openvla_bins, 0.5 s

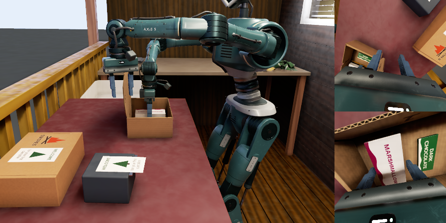R -82 7 1299, -1 94 33, 6 33 -94, 85. L -153 -64 954, 2 95 31, -94 12 -32, 47. Base. Camera 476, 1 -94 -33

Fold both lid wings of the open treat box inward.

128 119 125 128 128 128 201 128 128 128 128 128 128 110 128 128 128
